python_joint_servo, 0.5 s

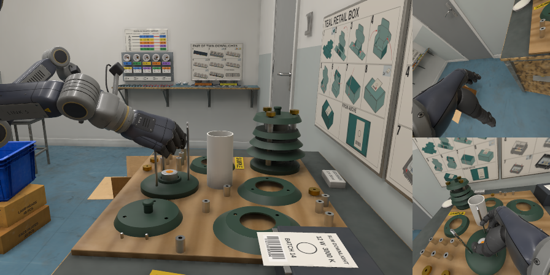R joints 77 -42 -47 126 9 -48 14, 437 -199 124, 58 45 -68, 62 -79 0, 30, tips 15 15 124, 15 77 125, 6 43 74, -10 40 66, -21 39 60. L joints 18 9 1 118 11 -92 -14, 435 274 118, 0 0 -100, -100 0 0, 96, tips 15 12 123, 21 -106 124, 4 -106 125, -13 -107 122, -28 -104 102. Torso joints 588. Base. Camera 67 -813 321, 60 76 -25, 79 -62 0
right.servo_j([1.350, -0.732, -0.825, 2.201, 0.151, -0.844, 0.243])
right.gripper.move(0.030)
right.move_thumb(0.015, 0.015, 0.124)
right.move_index(0.015, 0.077, 0.125)
right.move_middle(0.006, 0.043, 0.074)
right.move_ring(-0.010, 0.040, 0.066)
right.move_little(-0.021, 0.039, 0.060)
left.servo_j([0.308, 0.155, 0.009, 2.067, 0.187, -1.601, -0.251])
left.gripper.move(0.096)
left.move_thumb(0.015, 0.012, 0.123)
left.move_index(0.021, -0.106, 0.124)
left.move_middle(0.004, -0.106, 0.125)
left.move_ring(-0.013, -0.107, 0.122)
left.move_little(-0.028, -0.104, 0.102)
torso.move(0.588)
base.move(0.000, 0.000, 0.000)

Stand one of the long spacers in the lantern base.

right.servo_j([1.543, -0.727, -1.157, 2.376, -0.095, -1.131, 0.371])
right.gripper.move(0.029)
right.move_thumb(0.015, 0.015, 0.125)
left.servo_j([0.308, 0.152, 0.009, 2.067, 0.187, -1.598, -0.252])
torso.move(0.589)
